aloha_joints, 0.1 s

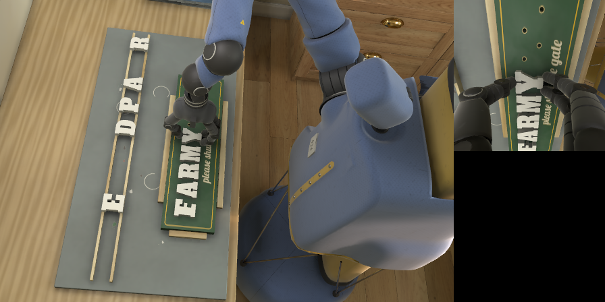R joints 140 29 -112 134 -61 34 18, 493 -63 53, -2 0 -100, -100 3 2, 48, tips 0 -36 176, 15 34 178, -15 34 178. Torso joints 360. Base. Camera 525 627 1268, -10 -47 -88, -99 -5 13
[2.441, 0.502, -1.955, 2.346, -1.067, 0.598, 0.309, 0.32, 0.000, -0.036, 0.176, 0.015, 0.034, 0.178, -0.015, 0.034, 0.178, 0.360, 0.000, 0.000, 0.000]

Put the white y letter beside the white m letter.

[2.438, 0.502, -1.956, 2.346, -1.067, 0.597, 0.307, 0.31, 0.000, -0.037, 0.176, 0.015, 0.034, 0.178, -0.015, 0.034, 0.178, 0.360, 0.000, 0.000, 0.000]
